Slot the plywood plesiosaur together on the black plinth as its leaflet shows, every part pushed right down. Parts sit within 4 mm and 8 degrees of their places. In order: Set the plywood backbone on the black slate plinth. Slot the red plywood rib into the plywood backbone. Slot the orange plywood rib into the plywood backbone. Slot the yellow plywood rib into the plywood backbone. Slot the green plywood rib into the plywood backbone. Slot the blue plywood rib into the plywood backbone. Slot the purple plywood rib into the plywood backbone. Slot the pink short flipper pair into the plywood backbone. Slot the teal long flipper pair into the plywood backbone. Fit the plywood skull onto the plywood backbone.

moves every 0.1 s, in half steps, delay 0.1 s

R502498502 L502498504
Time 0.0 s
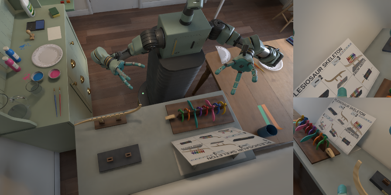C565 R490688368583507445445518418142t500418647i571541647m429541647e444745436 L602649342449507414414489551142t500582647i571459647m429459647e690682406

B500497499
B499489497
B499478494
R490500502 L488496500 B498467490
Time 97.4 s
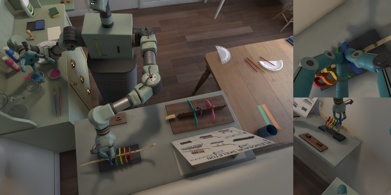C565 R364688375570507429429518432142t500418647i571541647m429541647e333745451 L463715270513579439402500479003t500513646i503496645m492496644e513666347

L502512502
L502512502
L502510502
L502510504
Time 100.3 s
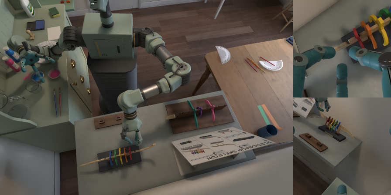C565 R364688375570507429429518432142t500418647i571541647m429541647e333745451 L499709290513578439402500479024t500520646i517490646m483490647e552660361

L611498564
L611498562
L611498564
L609498562500500498500
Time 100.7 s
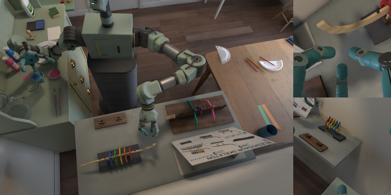C565 R364688375570507429429518432142t500418647i571541647m429541647e333745451 L519709301513578439402500479024t500520646i517490646m483490647e570662375

L609498562
L609498562
L609500564
L609498564
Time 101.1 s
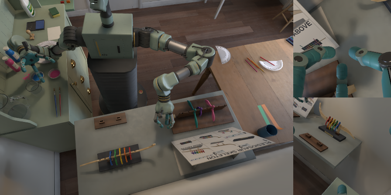C565 R364688375570507429429518432142t500418647i571541647m429541647e333745451 L539710312513578439402501479024t500520646i517490646m483490647e585666393

L609498562
L609498562
L607498561
L607498563
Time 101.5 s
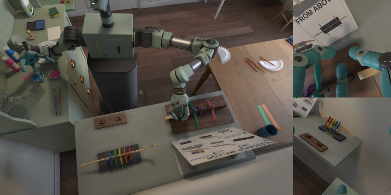C565 R364688375570507429429518432142t500418647i571541647m429541647e333745451 L559710323513578439402500479024t500520646i517490646m483490647e594673414

L607498563
L609498562
L607498561498500500500
L605502559
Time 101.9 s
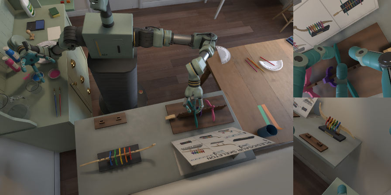C565 R364688375570507429429518432142t500418647i571541647m429541647e333745451 L579710334513578439402500479024t500520646i517490646m483490647e598680433

L589522553
L567542541
L540552525e495526538
L516546510
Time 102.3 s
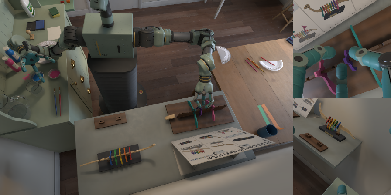C565 R364688375570507429429518432142t500418647i571541647m429541647e333745451 L592715342513578438402500479024t500520646i517490646m483490647e598685444

L502528502
hold
L498500504
hold
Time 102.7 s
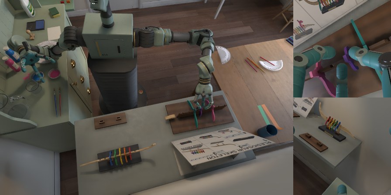C565 R364688375570507429429518432142t500418647i571541647m429541647e333745450 L593720342513578438402500479024t500520646i517490646m483490647e597687446

hold
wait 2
L498498500
L496498500
hold
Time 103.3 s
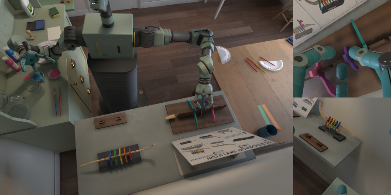C565 R364688375570507429429518432142t500418647i571541647m429541647e333745450 L593720342513578438402500479024t500520646i517490646m483490647e597687446

hold
hold
L508510504
L514522506
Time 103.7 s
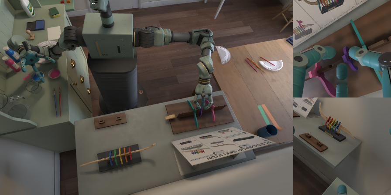C565 R364688375570507429429518432142t500418647i571541647m429541647e333745450 L592720342513578438402500479024t500520646i517490646m483490647e597687446

L514532506
L508530504
L502520504
hold
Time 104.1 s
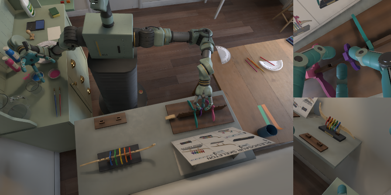C565 R364688375570507429429518432142t500418647i571541647m429541647e333745450 L595726342513578438402500479024t500520646i517490646m483490647e597688448

hold
Lt500497501i497502501m504502500
L500498502t500496501m505503500
Lt500496500i496503500
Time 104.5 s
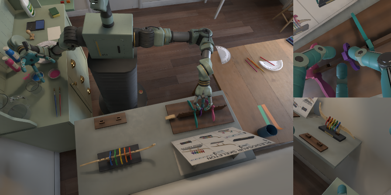C565 R364688375570507429429518432142t500418647i571541647m429541647e333745450 L595727343513578438402500479019t500518647i515491647m485491647e597688448

Lt500494500i495503500m505503500
Lt500494500i495503500m505503500
Lt500499500i495503500m505503500
Lt500501499i494503499m505503499
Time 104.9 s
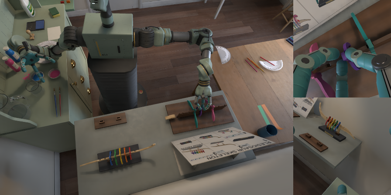C565 R364688375570507429429518432142t500418647i571541647m429541647e333745450 L594727343513578438402500479009t500514648i510494647m491494647e597688448

Li494503499m505503499
Lt500495498i497502498m503502498
Lt500488496i491506494m510506494
Lt500484493i484509489m516509489
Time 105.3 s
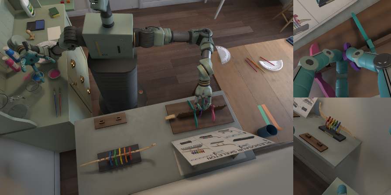C565 R364688375570507429429518432142t500418647i571541647m429541647e333745450 L595727343513578438402500479005t500514647i507495647m493496647e597688448

Lt500484492i482511487m518511487
L500494502t500484491
L500478502
L500458502
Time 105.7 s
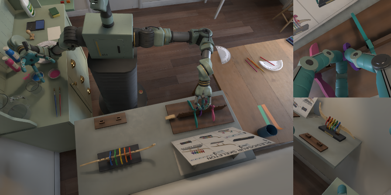C565 R364688375570507429429518432142t500418647i571541647m429541647e333745450 L595727343513578438402500479002t500513647i506496646m495496646e597688448

L500428502
L498404502
L492384500
L482378494
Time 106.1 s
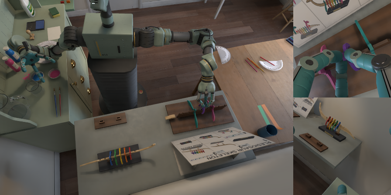C565 R365688375570507429429518432142t500418647i571541647m429541647e333745450 L595710342513577438402500479002t500512646i506496646m495496646e598685445

L460388481
L434406467
L409438453502498500500
L395464445e491450414
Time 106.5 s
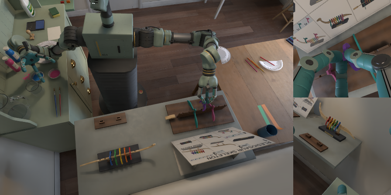C565 R365688375570507429429518432142t500418647i571541647m429541647e333745450 L584693337513578438402500479002t500512646i506496646m495496646e598678432

L387484442e485446410
L385492442
L385498442
L385498442
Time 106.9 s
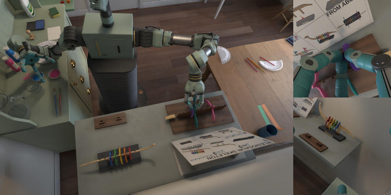C565 R364688375570507429429518432142t500418647i571541647m429541647e333745451 L566692327514578439402501478002t500512646i506496646m495496646e596671420

L385496442
L385496442
L385498442
L385498442498498500500
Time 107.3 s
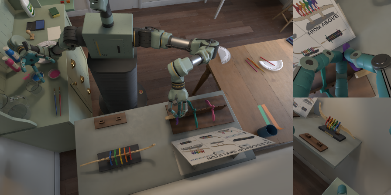C565 R364688375570507429429518432142t500418647i571541647m429541647e333745451 L543692315514578439402501478002t500512646i506496646m495496646e585662396

L385498442
L387496442
L387496442
L387498442
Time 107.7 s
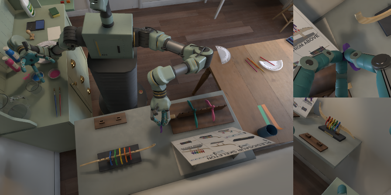C565 R364688375570507429429518432142t500418647i571541647m429541647e333745451 L521691304515578439403501477002t500512646i506496646m495496646e571657378

L387498442500500502500
L387498442
L387496442
L387496442
